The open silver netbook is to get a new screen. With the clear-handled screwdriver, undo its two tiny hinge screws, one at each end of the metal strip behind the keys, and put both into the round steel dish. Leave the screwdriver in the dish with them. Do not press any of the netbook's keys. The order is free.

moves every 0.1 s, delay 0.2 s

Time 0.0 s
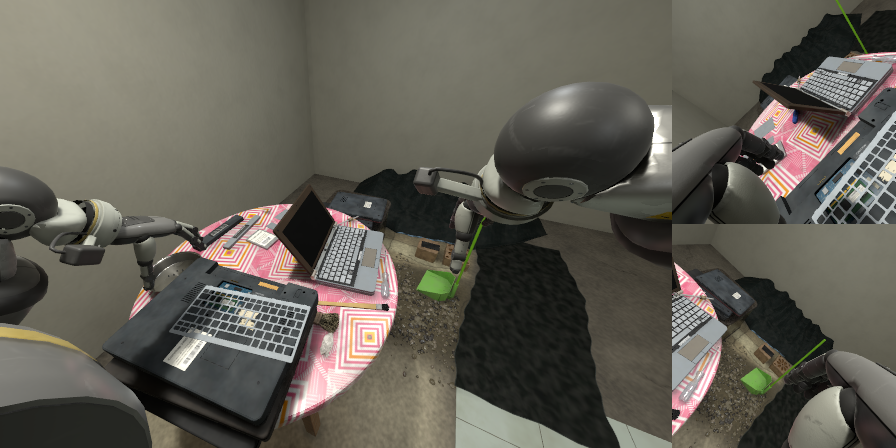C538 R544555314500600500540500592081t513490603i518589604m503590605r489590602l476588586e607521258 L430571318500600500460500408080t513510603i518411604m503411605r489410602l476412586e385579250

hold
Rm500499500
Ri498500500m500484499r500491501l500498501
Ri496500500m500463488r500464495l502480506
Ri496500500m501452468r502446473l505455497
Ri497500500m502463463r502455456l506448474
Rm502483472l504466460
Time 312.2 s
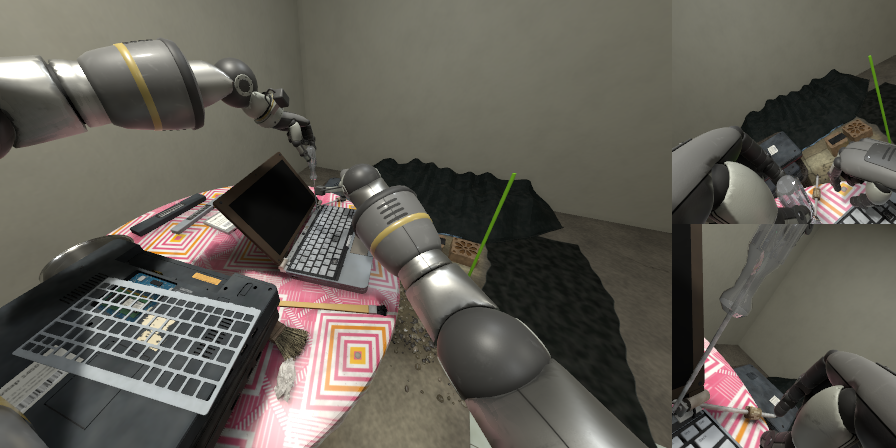C538 R503577388487590541503459591007t513525605i513553606m506537562r492534555l482533550e539559277 L483547384533594492451510413007t515476604i513450605m505462552r491464547l482465543e407512308

L501501501501519501500
L501501501500519501500
L501501500500520501500
L501502500501520501500
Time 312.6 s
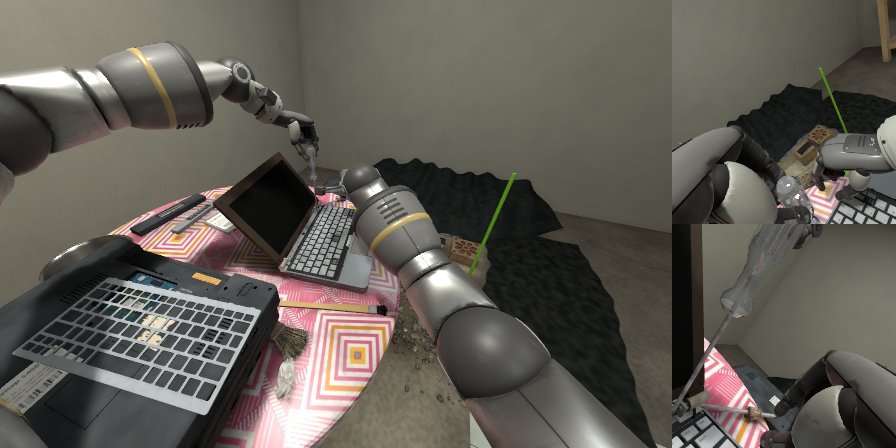C538 R503577388487590541503459591007t513525605i513553606m506537562r492534555l482533550e539559277 L483547384529594484428510431007t515476604i513450605m505462552r491464547l482465543e412514311

L501502501501519501500t498482494
L501501501501519501500
L501501501501519501500
L501502500500519502500
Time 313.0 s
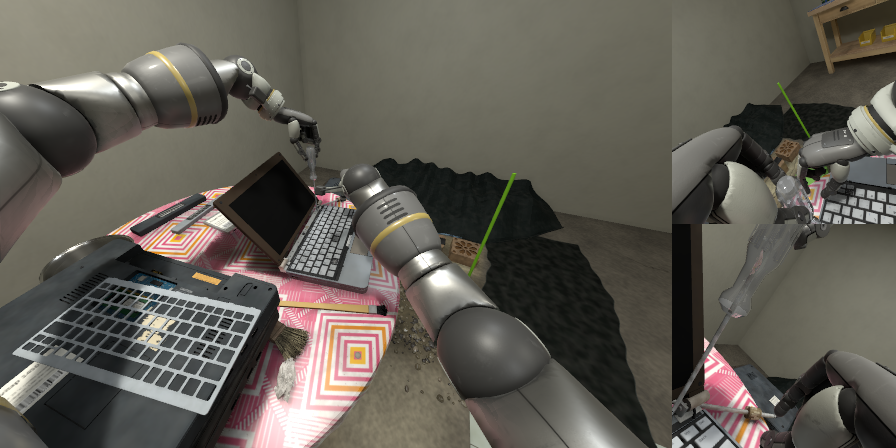C538 R503577388487590541503459591007t513525605i513553606m506537562r492534555l482533550e539559277 L484547384522595477411510455007t514476604i513449605m505462552r491464547l482465543e422516316

L501502500500519502500
L501501500501513501500
L500501500500505501500
L499501501500501501500
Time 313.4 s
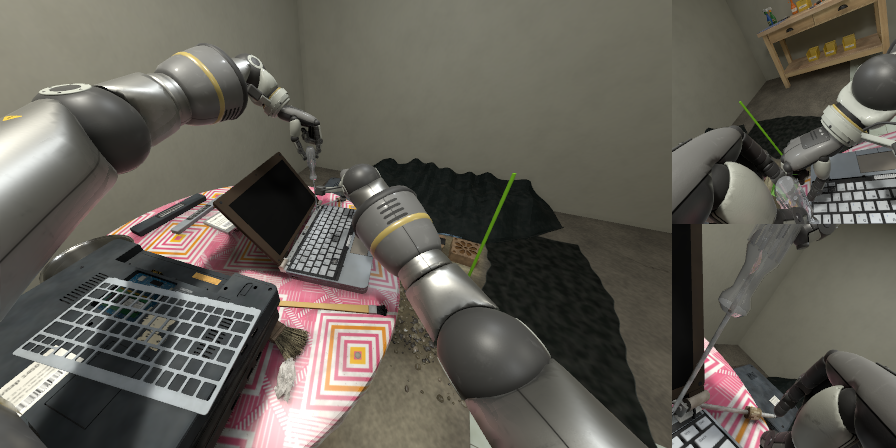C538 R503577388487590541503459591007t513525605i513553606m506537562r492534555l482533550e538559277 L484547383514595473402509482007t513475604i513449605m505462552r491464547l482465543e435517320

hold
hold
L499502501
L500503501
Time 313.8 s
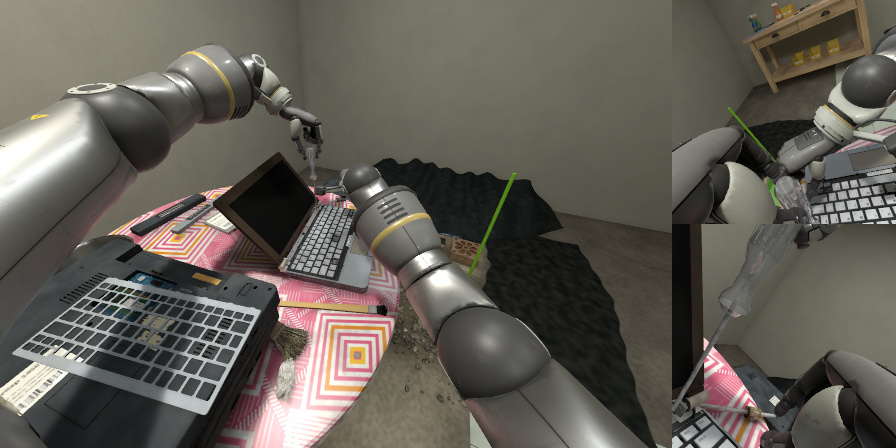C538 R503577388487590541503459591007t513525605i513553606m506537562r492534555l482533550e539559277 L484547383512595473402508485007t513475604i513449605m505462552r491464547l482465543e437517320

L500504501500494500500
L499504501500486500500
L497504500499481499500
L499504500499480499500
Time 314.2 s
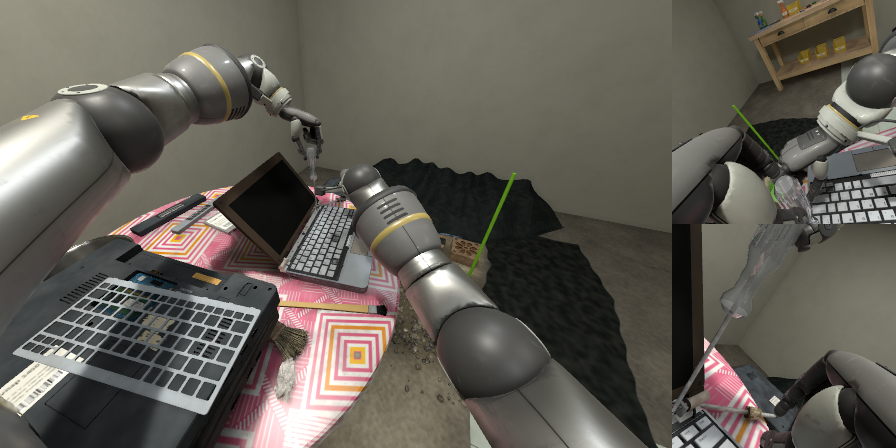C538 R503577388487590541503459591007t513525605i513553606m506537562r492534555l482533550e539559277 L484547384515595474404509475007t513475604i513449605m505462552r491464547l482465543e431517319

L499504500500480500500
L499504500500480499500
L498504500499480499500
L499505500499480499500t503483494
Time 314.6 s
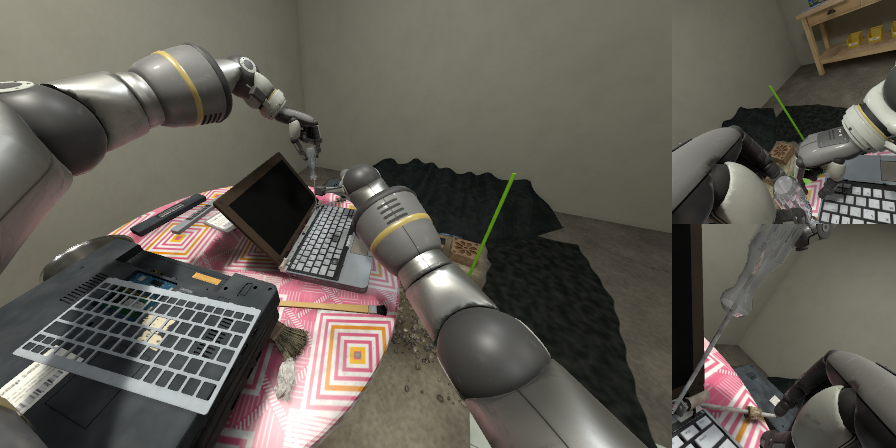C538 R503577388487590541503459591007t513525605i513553606m506537562r492534555l482533550e539559277 L484547384524595480415510448007t511475604i513449605m505462552r491464547l482465543e417516314

L499505500499480499500
L498504500499480499500
L499504500499480499500
L500504499500480499500t505483495
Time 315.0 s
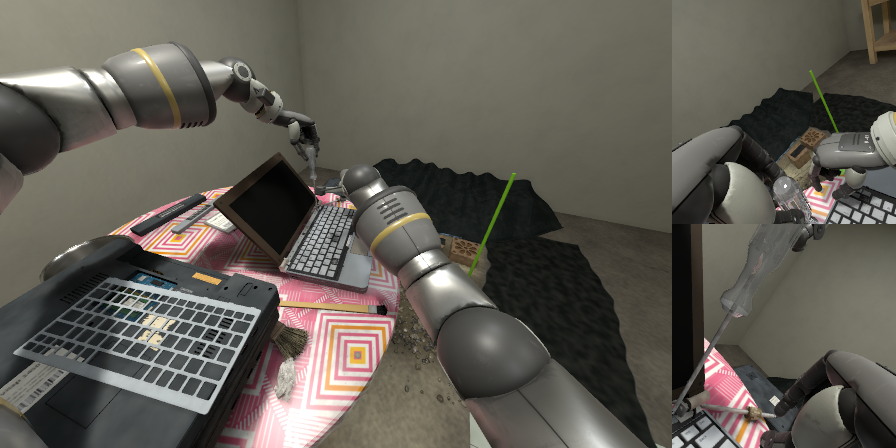C538 R503577388487590541503459591007t513525605i513553606m506537562r492534555l482533550e539559277 L483547384530594486434510425007t510475604i513449605m505462552r491464547l482465543e410513310

L499505499500480500500
L499504499499480499500
L499504499499480499500
L499504499499480499500t507482495i503517494
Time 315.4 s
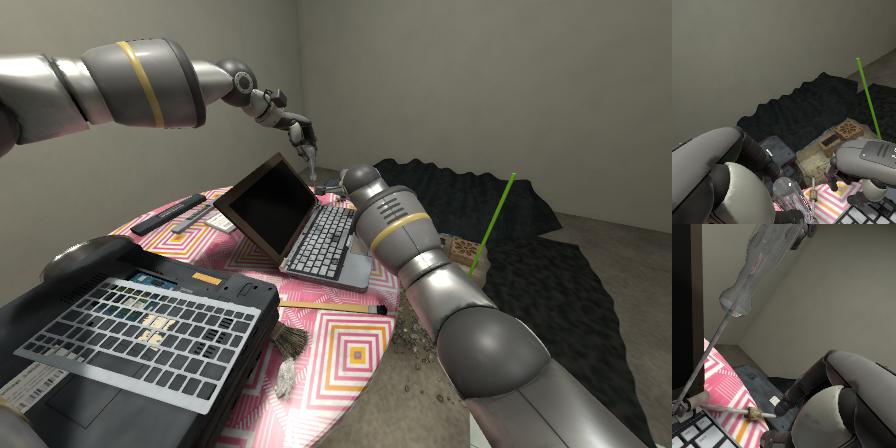C538 R503577388487590541503459591007t513525605i513553606m506537562r492534555l482533550e539559277 L483547384534594495459510409007t510475604i513449605m505462552r491464547l482465543e406508307

L500504499499480499500
L500505500499480499500
L500505499500480499500
L500504499500480500500t508483495i502518493
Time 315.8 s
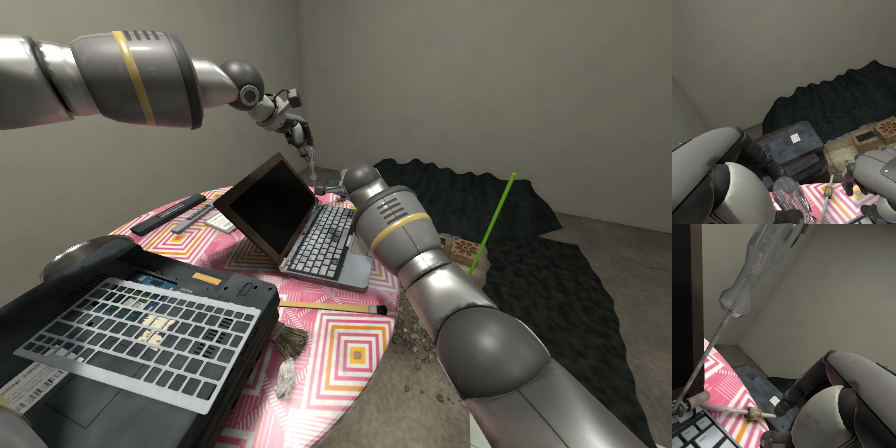C538 R503577388487590541503459591007t513525605i513553606m506537562r492534555l482533550e539559277 L483547384536593504487510401007t510475604i514448606m505462552r491464547l482465543e406504305

L500505500499480500500
L500505500499480499500
L500505499499480499500t509483494
L500505499499480499500
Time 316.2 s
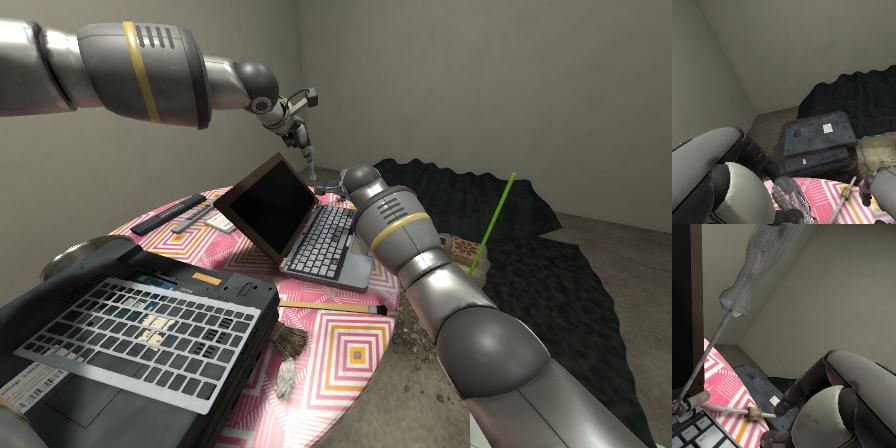C538 R503577388487590541503459591007t513525605i513553606m506537562r492534555l482533550e539559277 L483547383534593514516509402007t510475604i513448606m505462552r491464547l482465543e409500306

L501505499499479499500
L501505499500479499500
L501505499500480500500
L500505499499480500500t510483495
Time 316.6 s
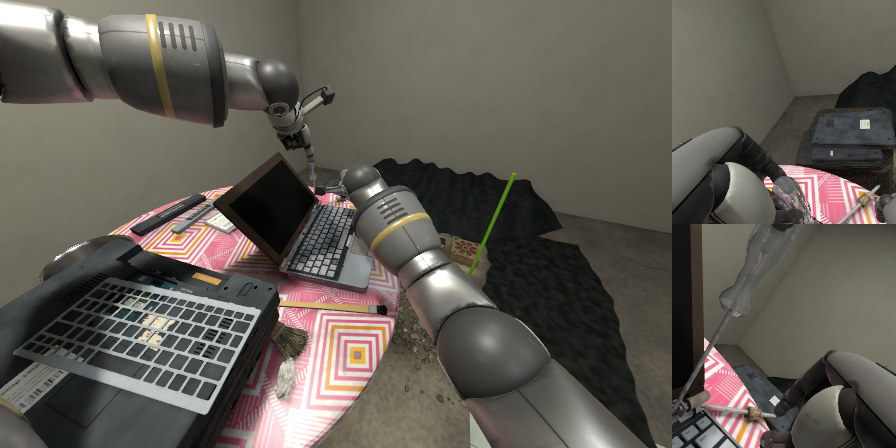C538 R503577388487590541503459591007t513525605i513553606m506537562r492534555l482533550e539559277 L483547383530592523545508411007t510475603i513448606m505462552r491464547l482465543e415497308

L500505500499480499500
L501505500499480499500
L501505500499480499500
L501505500499479499500
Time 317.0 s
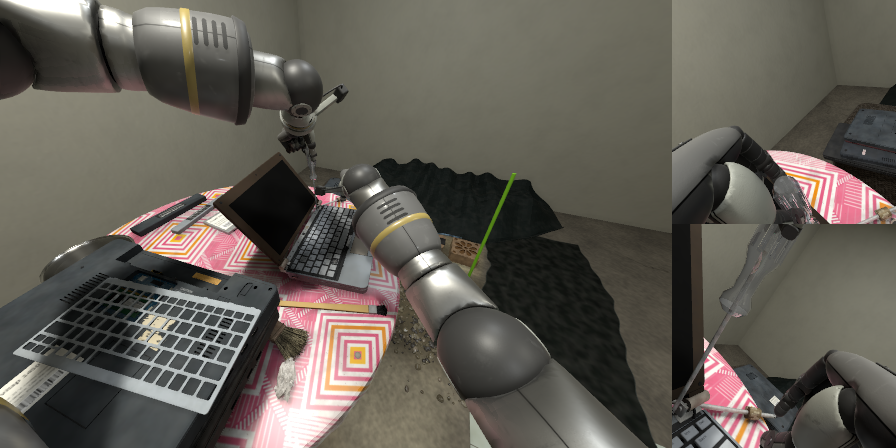C538 R503577388487590541503459591007t513525605i513553606m506537562r492534555l482533550e539559277 L483547383523592530568506427007t512475604i513449605m505462552r491464547l482465543e423495310

L500505499499479499500
L501505499499480499500
L501505500499480500500
L501505501499480500500
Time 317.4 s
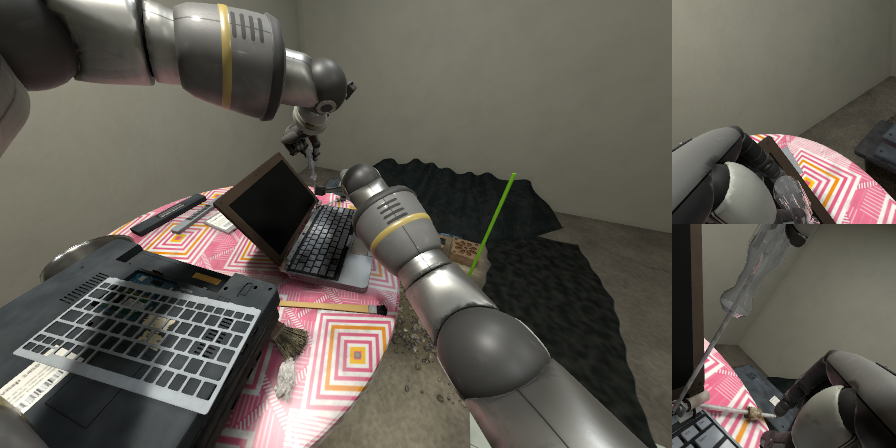C538 R503577388487590541503459591007t513525605i513553606m506537562r492534555l482533550e539559277 L483547383515592535587505451007t512475604i513449605m505462552r491464547l482465543e432493313

L501504500499480499500
L501504500500480499500
L501505501500486499500
hold
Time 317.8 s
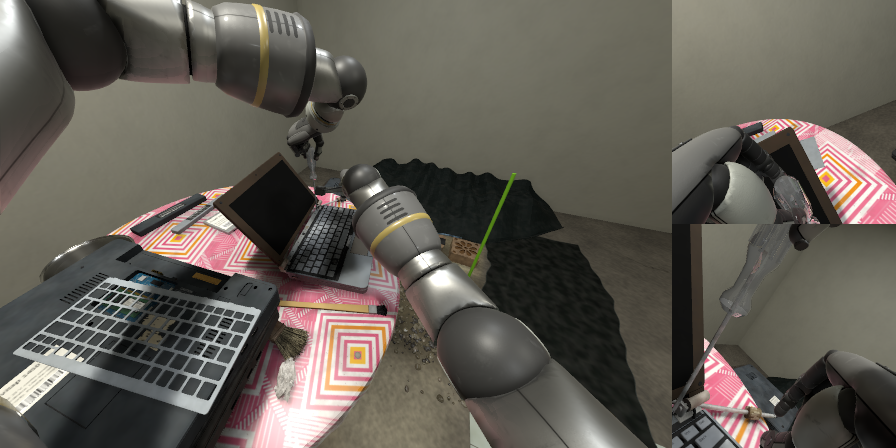C538 R503577388487590541503459591007t513525605i513553606m506537562r492534555l482533550e539559277 L483547383505593537597503478007t512475604i513449605m505462552r491464547l482465543e441496316

L499504500500498500500
hold
Le497515505
hold
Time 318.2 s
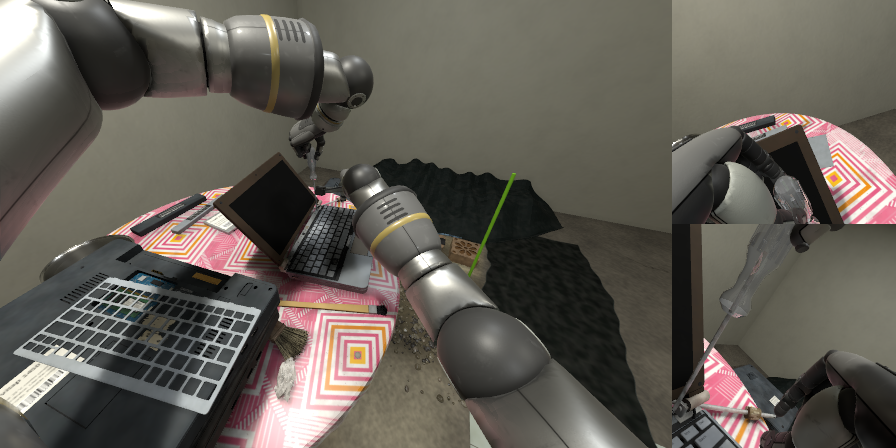C538 R503577388487590541503459591007t513525605i513553606m506537562r492534555l482533550e539559277 L483547383504593538598503483007t512475604i513449605m505462552r491464547l482465543e442498316

hold
hold
Lt509482494i503516494
hold
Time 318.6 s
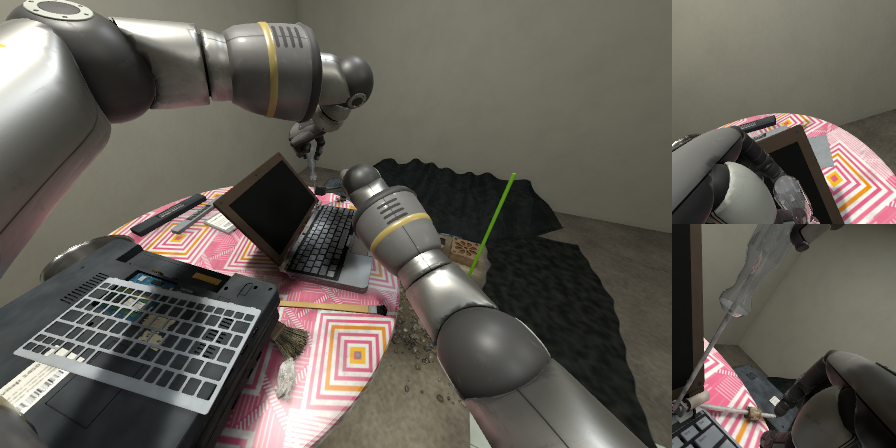C538 R503577388487590541503459591007t513525605i513553606m506537562r492534555l482533550e538559277 L483547383504593537598503483007t512475604i513449605m505462552r491464547l482465543e441502317

hold
hold
L500503501499499500500i502518493
L500503501499502500500
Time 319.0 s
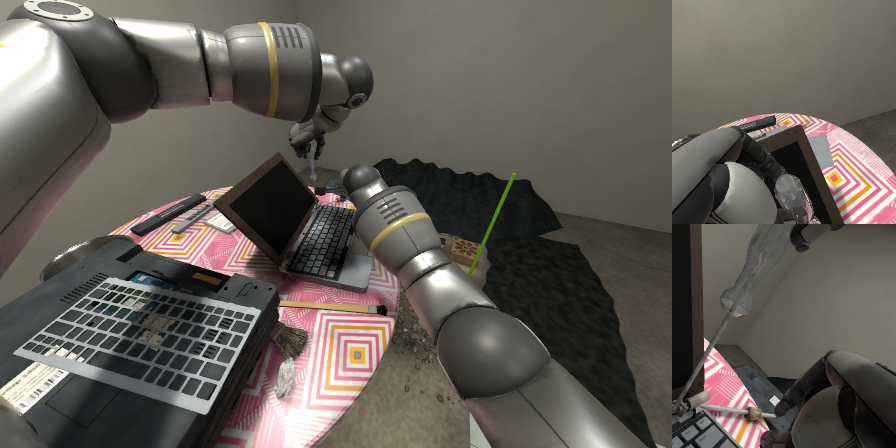C538 R503577388487590541503459591007t513525605i513553606m506537562r492534555l482533550e539559277 L483548383504593537598503483007t513475604i514448606m505462552r491464547l482465543e441502317

L500502501500510500500
L499502501501517501500
L498502501501519501500
L499502501500519500500
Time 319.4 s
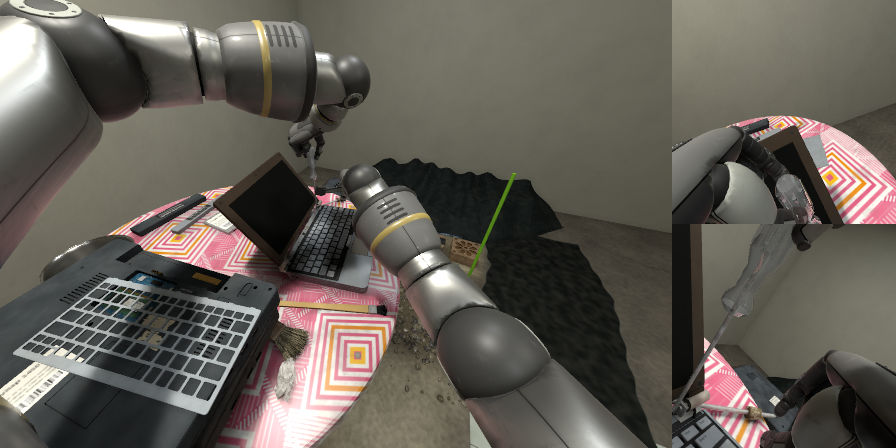C538 R503577388487590541503459591007t513525605i513553606m506537562r492534555l482533550e539559277 L483547383508593536595504469007t513475604i516449606m505462552r491464547l482465543e437501316

L499502502500519500500
L499501501501519501500
L499501501501519501500
L499502501501519500500
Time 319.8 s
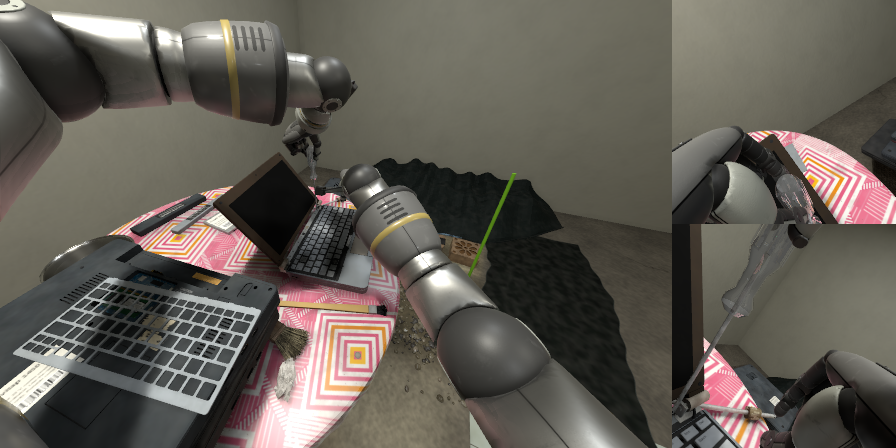C538 R503577388487590541503459591007t513525605i513553606m506537562r492534555l482533550e539559277 L483547383517593533582505443007t514475604i516449606m505462552r491464547l482465543e427501314

L499501501501519500500
L500500501500519501500t500482494
L500501501500519501500
L500501501501519500500
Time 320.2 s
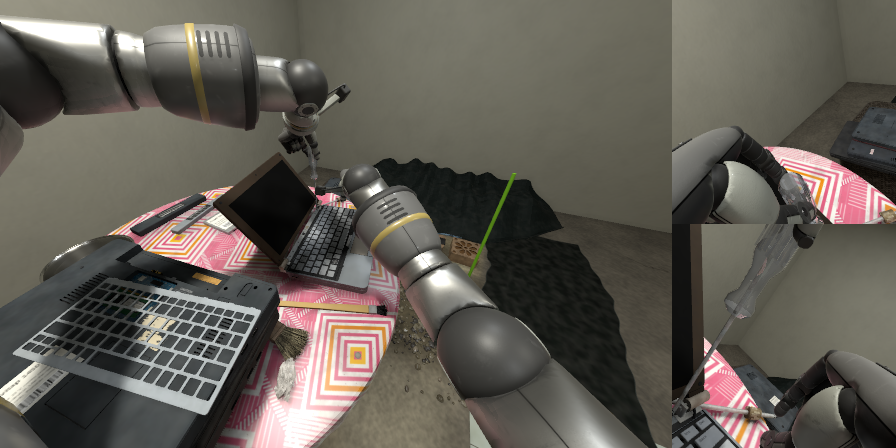C538 R503577388487590541503459591007t513525605i513553606m506537562r492534555l482533550e539559277 L483548383524593528562507422007t520476604i515450605m505462552r491464547l482465543e419502311

L499501501500519500500t498482494i501516494
L500502501500520500500
L500502501500520500500
L499502501500519501500
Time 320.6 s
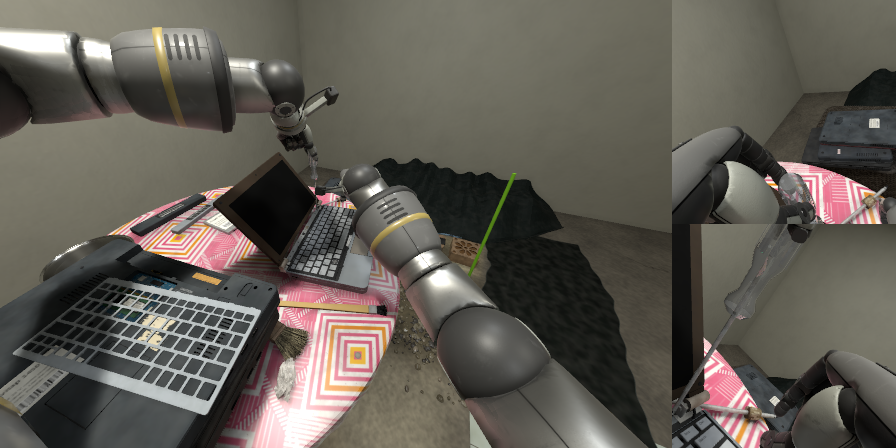C538 R503577388487590541503459591007t513525605i513553606m506537562r492534555l482533550e538559277 L483548383531593520536508407007t519476604i514450605m505462552r491464547l482465543e411504309

L500502501500519501500
L500502501500519500500
L500502501500519500500t498482494
L500502501500519501500
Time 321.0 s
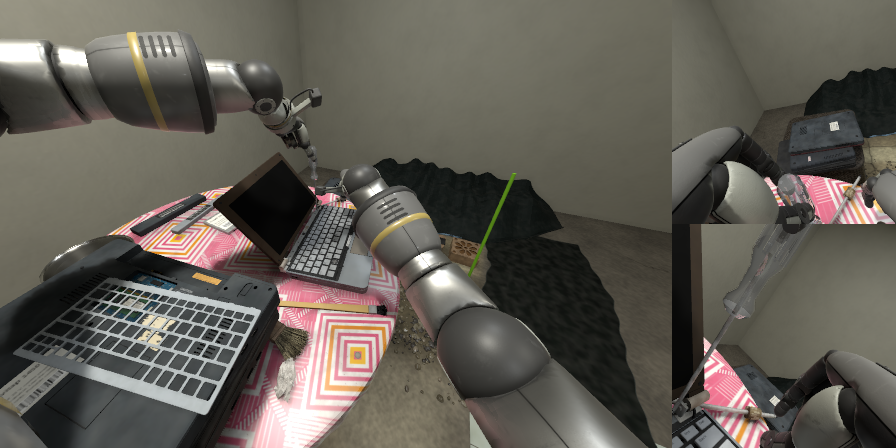C538 R503577388487590541503459591007t513525605i513553606m506537562r492534555l482533550e539559277 L483548383534593511507509401007t519476604i513450605m505462552r491464547l482465543e407506306

L500502501500519501500
L500502501500519500500t498482494
L500501502500519500500
L500501502500519501500
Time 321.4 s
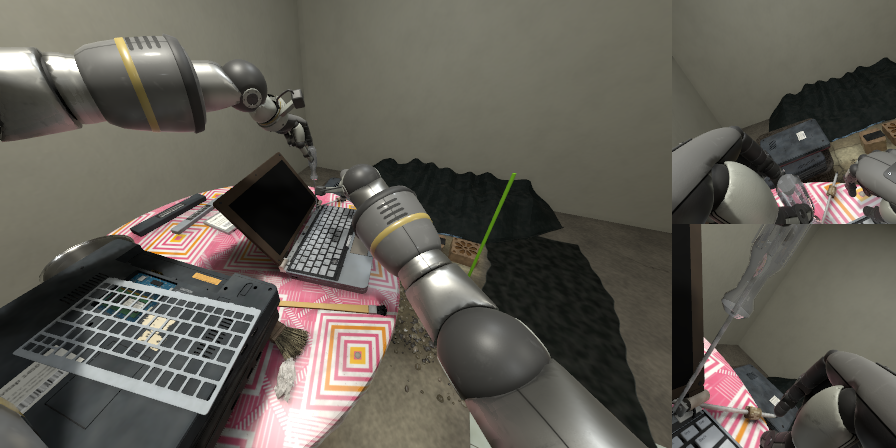C538 R503577388487590541503459591007t513525605i513553606m506537562r492534555l482533550e539559277 L483548383535594502478510403007t517475604i513449605m505462552r491464547l482465543e405508306

L501501501500519501500
L501502500500519501500
L501501501500519501500t498483494i503517493
L501501501500520501500
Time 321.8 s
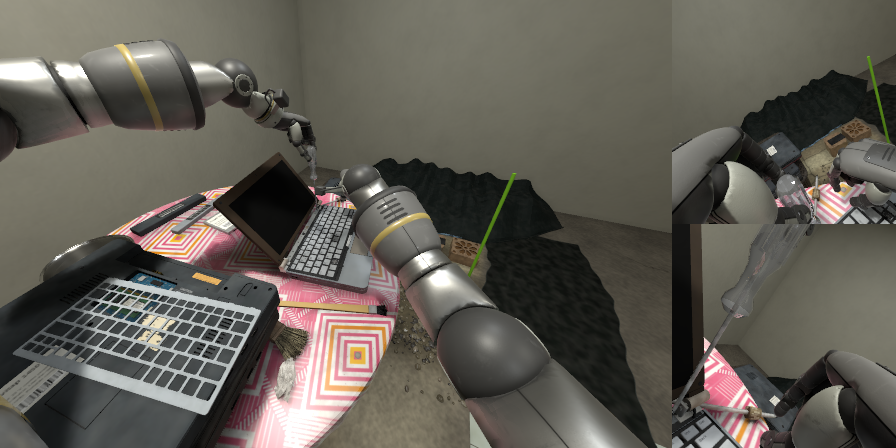C538 R503577388487590541503459591007t513525605i513553606m506537562r492534555l482533550e539559277 L483547384533594492451510413007t516475604i513449605m505462552r491464547l482465543e406511307

L501501501500520501500
L501501501500519501500
L501501500501519501500
L501501500501519501500
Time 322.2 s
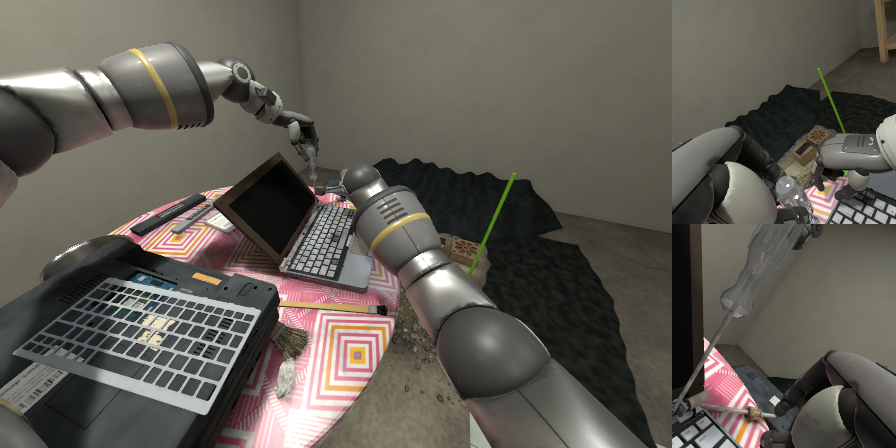C538 R503577388487590541503459591007t513525605i513553606m506537562r492534555l482533550e539559277 L484547384529594483428510432007t514476604i513449605m505462552r491464547l482465543e411514311

L501501501500519501500
L501501501500519501500
L501501500501519501500
L501501500501520501500
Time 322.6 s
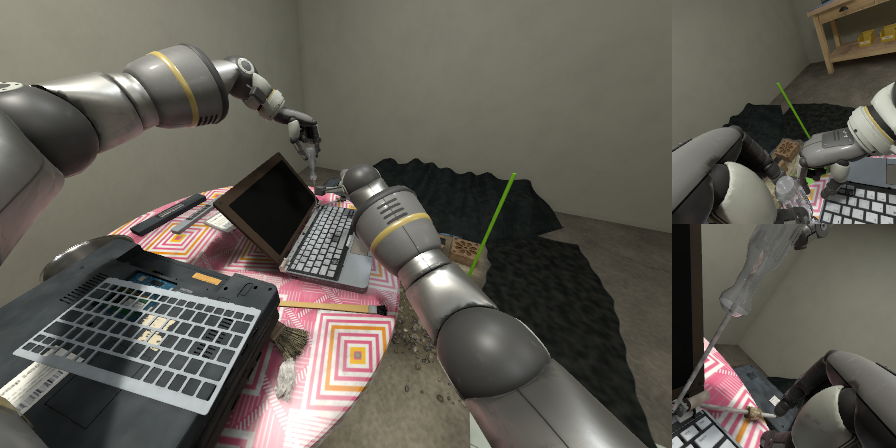C538 R503577388487590541503459591007t513525605i513553606m506537562r492534555l482533550e538559277 L484547384522595477411509456007t514476604i513449605m505462552r491464547l482465543e421516315

L501501501501520501500
L501501501500516501500
L501501500500508501500
hold
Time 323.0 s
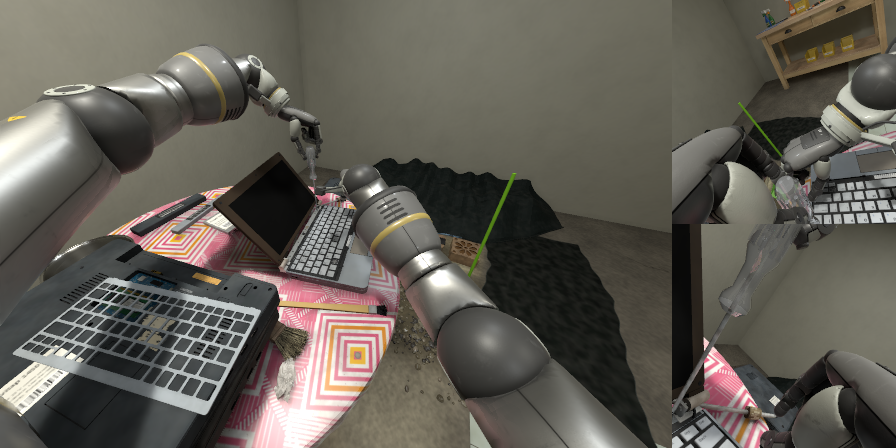C538 R503577388487590541503459591007t513525605i513553606m506537562r492534555l482533550e538559277 L484547384514595473402509482007t514476604i513449605m505462552r491464547l482465543e436517320

L499501500
hold
hold
L500502500
L499503500500497500500
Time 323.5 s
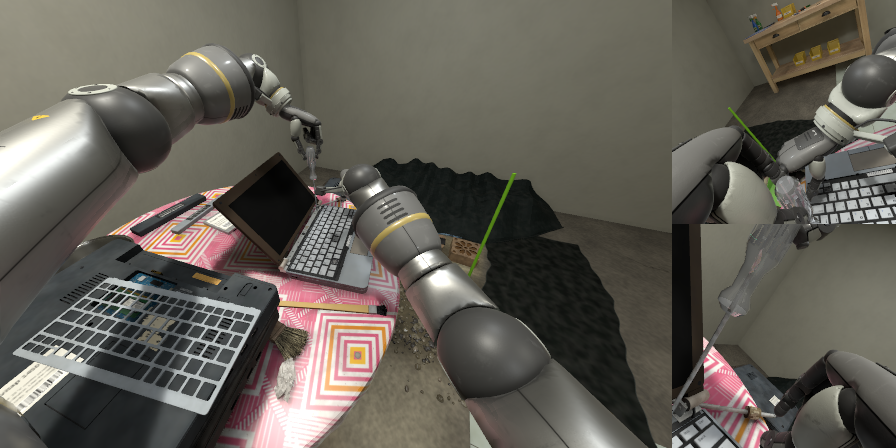C538 R503577388487590541503459591007t513525605i513553606m506537562r492534555l482533550e539559277 L484547383513595473402508484007t514476604i513449605m505462552r491464547l482465543e437517320

L499503501500489500500
L499503501500483500500
L499503500499481499500
L499504500499480499500
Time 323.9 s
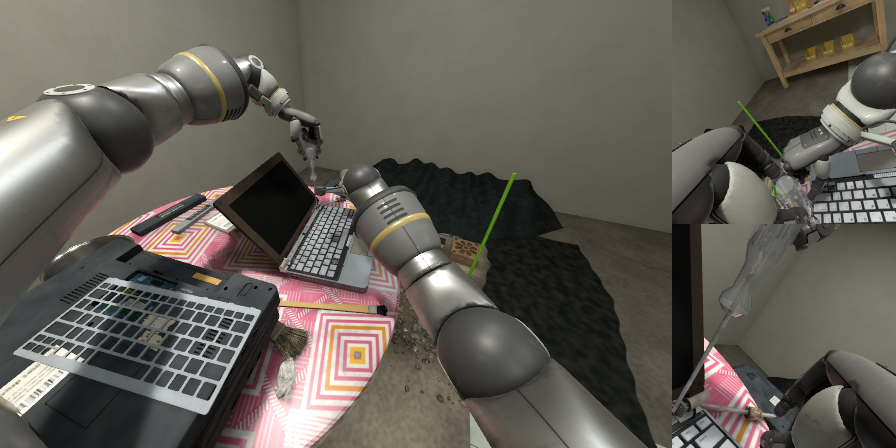C538 R503577388487590541503459591007t513525605i513553606m506537562r492534555l482533550e539559277 L484547384517595475405509470007t514476604i513449605m505462552r491464547l482465543e428517318

L499504500499480499500
L498503500499480499500
L499504500500481499500
L499504499500481499500
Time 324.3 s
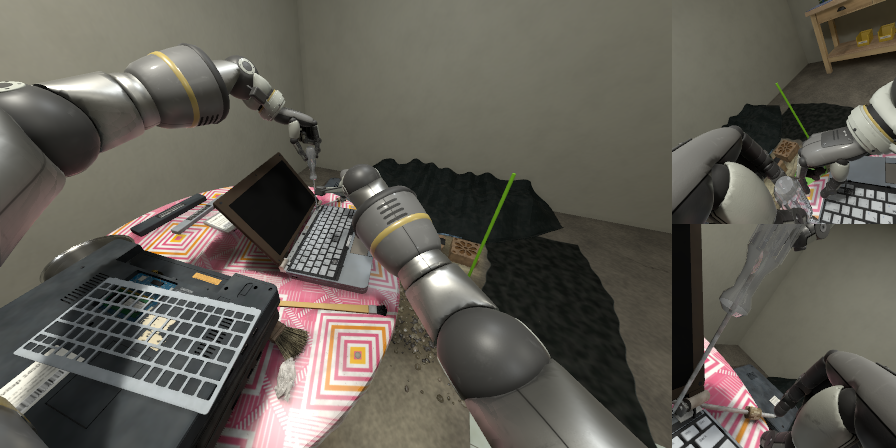C538 R503577388487590541503459591007t513525605i513553606m506537562r492534555l482533550e538559277 L484547384525595480418510444007t512476604i513449605m505462552r491464547l482465543e416515313

L499504499499480499500
L499505499499480499500
L500505499499480499500
L500504500499480500500t505483495
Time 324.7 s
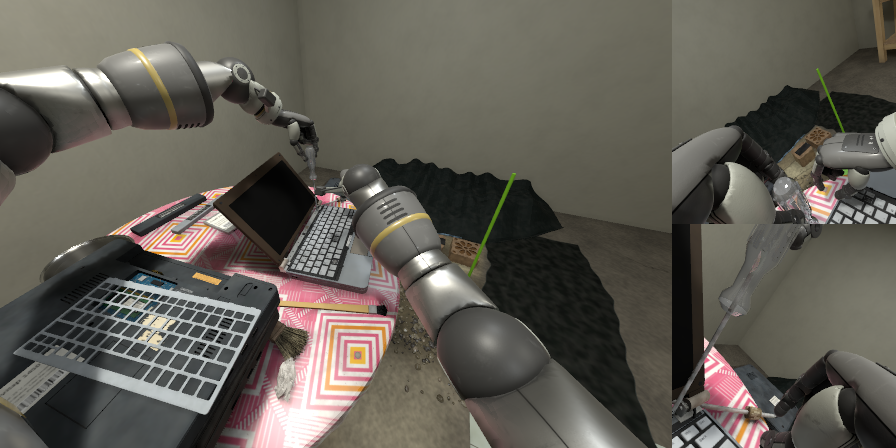C538 R503577388487590541503459591007t513525605i513553606m506537562r492534555l482533550e539559277 L483547384531594488438510423007t510476604i513449605m505462552r491464547l482465543e408513309

L500504500499480500500
L499505499499480499500
L499505499499480499500t507482495
L500504499499480499500
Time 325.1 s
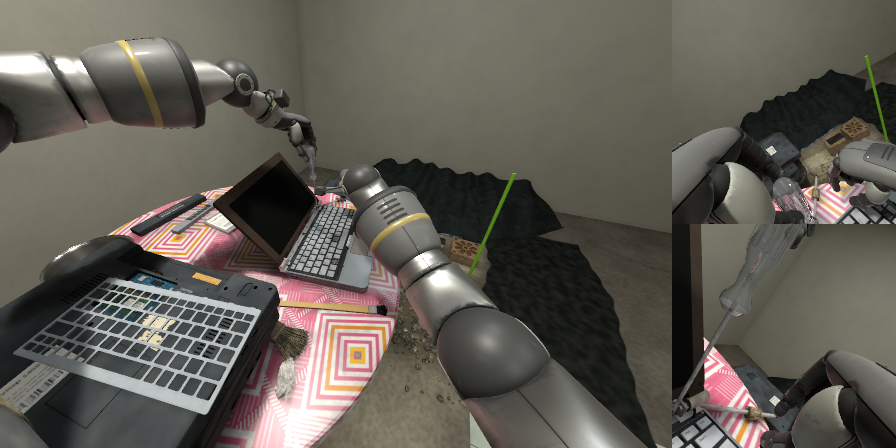C538 R503577388487590541503459591007t513525605i513553606m506537562r492534555l482533550e538559277 L483547384534594496463510408007t509476604i513449605m505462552r491464547l482465543e406508306

L500504499499480499500
L500505499499480499500
L500505500500480500500
L500505500500480500500t508482495
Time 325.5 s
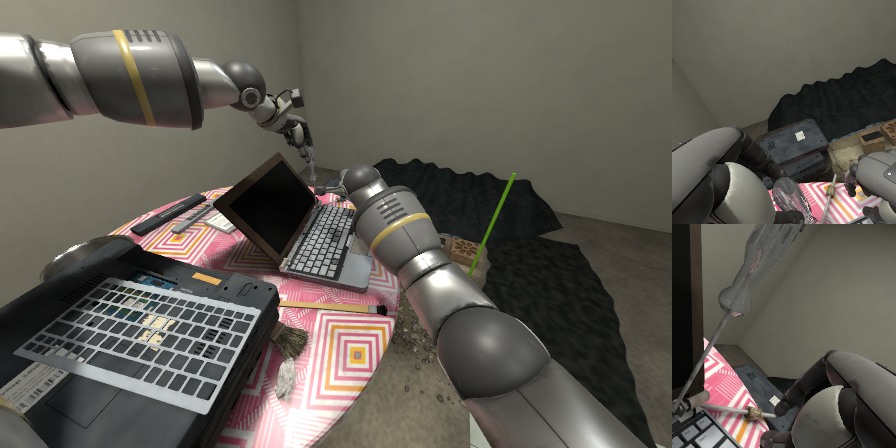C538 R503577388487590541503459591007t513525605i513553606m506537562r492534555l482533550e539559277 L483547383536593506492509401007t509476604i513449605m505462552r491464547l482465543e406503305

L500505499499480499500
L500505499499480499500
L500505500499480500500t509482494i502516494
L501505500499480500500
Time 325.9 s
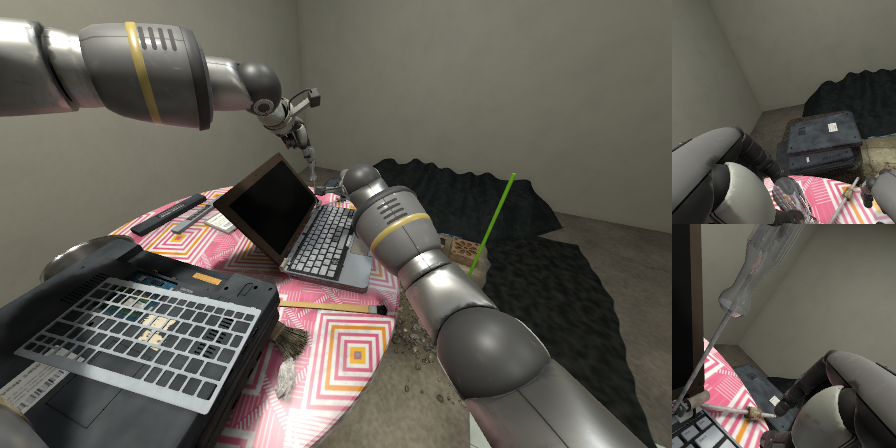C538 R503577388487590541503459591007t513525605i513553606m506537562r492534555l482533550e539559277 L483547383534593516521509403007t510476604i513449605m505462552r491464547l482465543e410500306

L501505499499480499500
L500505499499480499500
L500504499499479500500
L501504500499479500500
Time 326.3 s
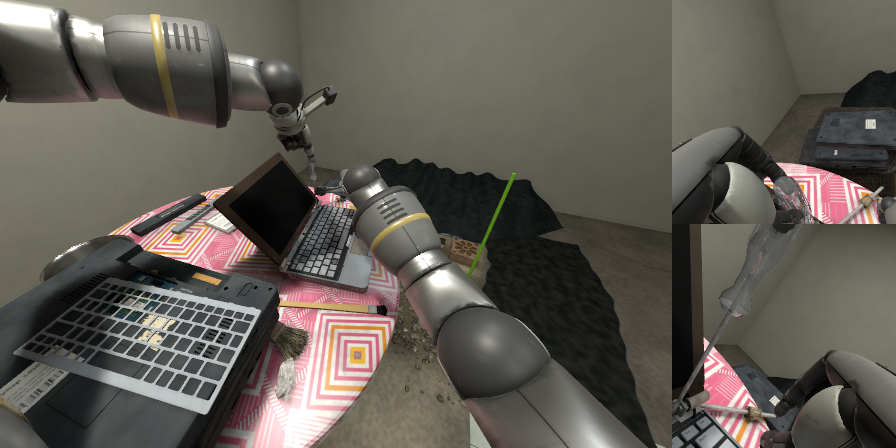C538 R503577388487590541503459591007t513525605i513553606m506537562r492534555l482533550e539559277 L483547383529593524548507413007t510475604i513449605m505462552r491464547l482465543e416497308

L501505500500480499500
L500505499499480499500t510482494
L500505499499480500500
L501505500499480500500
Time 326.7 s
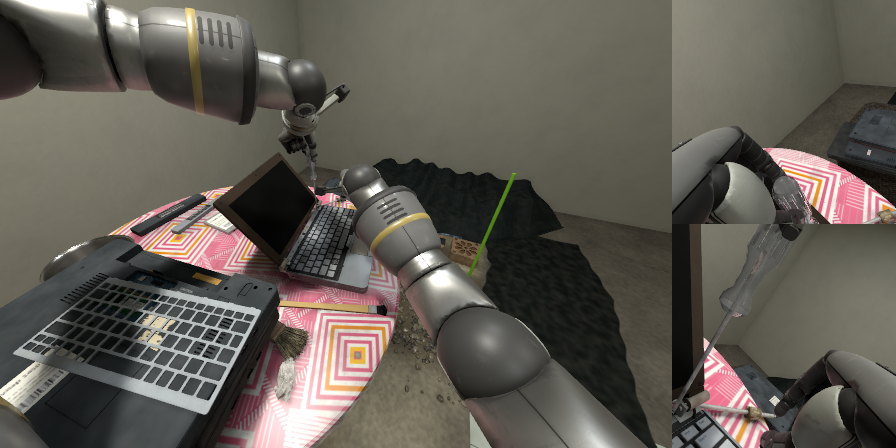C538 R503577388487590541503459591007t513525605i513553606m506537562r492534555l482533550e539559277 L483547383522592531572506431007t511475604i513449605m505462552r491464547l482465543e424495311

L501505500499479499500
L501505500499479499500
L501505500499480499500
L502505500499480499500
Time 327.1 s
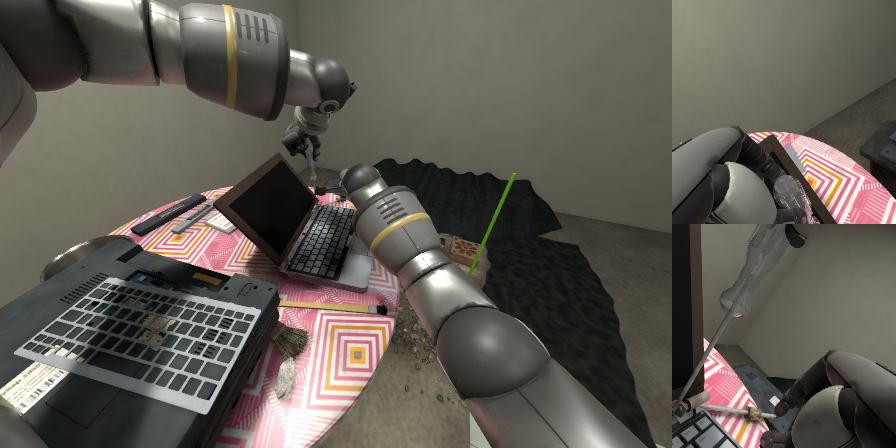C538 R503577388487590541503459591007t513525605i513553606m506537562r492534555l482533550e539559277 L483548383513592536589505455007t512475604i513449605m505462552r491464547l482465543e434494313

L502505500499480500500
L502505500499483500500
L500505500499490500500
hold
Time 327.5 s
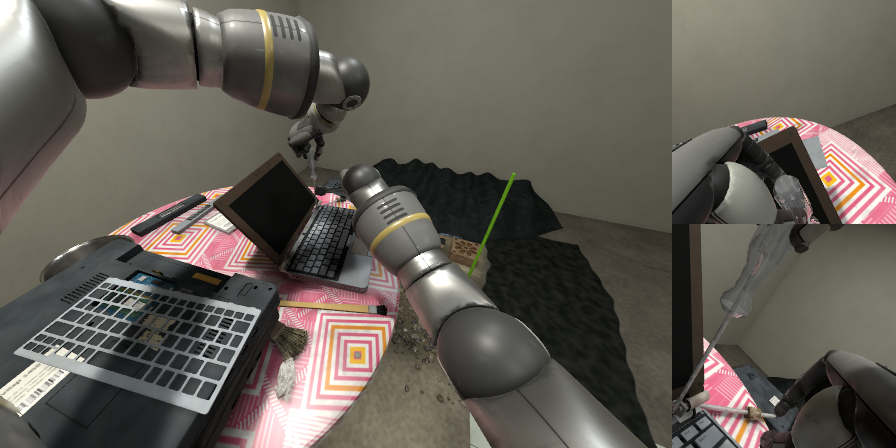C538 R503577388487590541503459591007t513525605i513553606m506537562r492534555l482533550e538559277 L483548383504593537598503481007t513475604i513449605m505462552r491464547l482465543e441498316

hold
hold
Le497511503
hold
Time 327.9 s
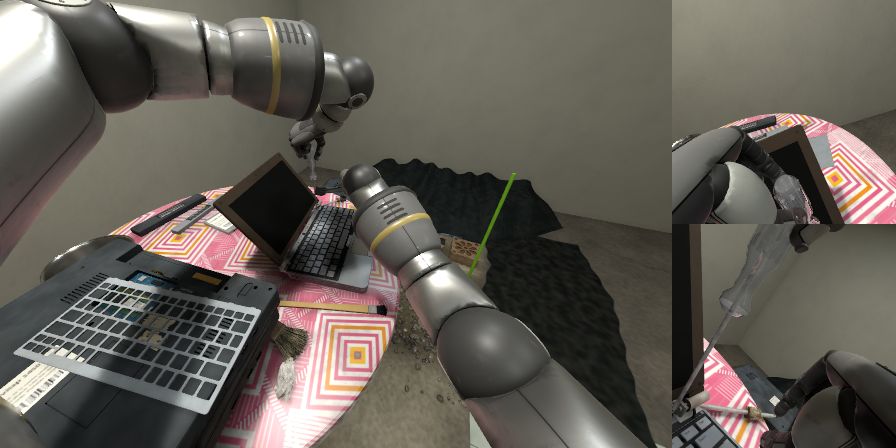C538 R503577388487590541503459591007t513525605i513553606m506537562r492534555l482533550e539559277 L483548383503593537599503483007t513475604i513449605m505462552r491464547l482465543e442499317

hold
hold
hold
L501504501
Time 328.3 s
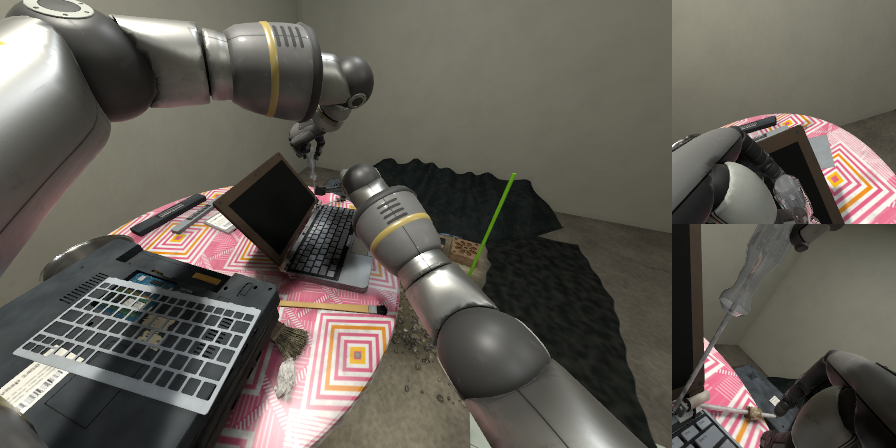C538 R503577388487590541503459591007t513525605i513553606m506537562r492534555l482533550e538559277 L483547383503593537599504483007t513475604i513449605m505462552r491464547l482465543e441501317

L501503501499503499500
L500503501500510500500
L498503501500516501500
L499503501500519501500
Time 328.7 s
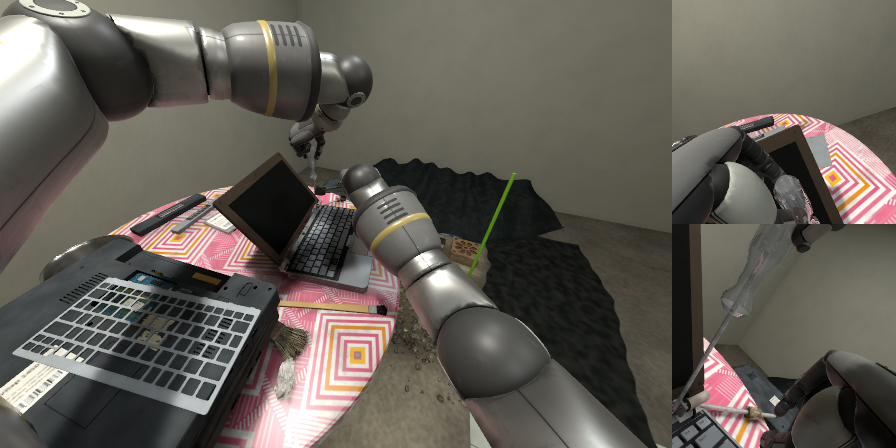C538 R503577388487590541503459591007t513525605i513553606m506537562r492534555l482533550e539559277 L483547383506593537597503476007t513475604i513449605m505462552r491464547l482465543e439501317

L499502501500519500500
L499502500500519500500
L499502501501519501500
L500502501501519501500
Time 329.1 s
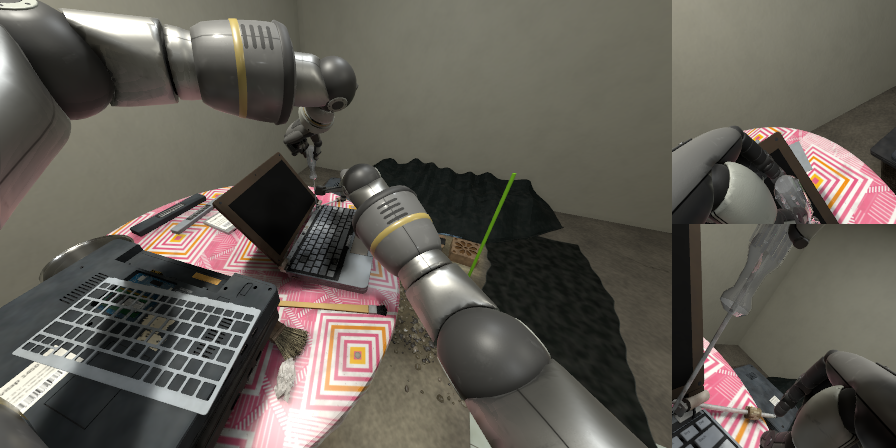C538 R503577388487590541503459591007t513525605i513553606m506537562r492534555l482533550e539559277 L483547383515593534586505449007t513475604i513449605m505462552r491464547l482465543e429500315

L500503501500519500500
L499502501500520500500
L499502501500520501500
L499502501500519501500
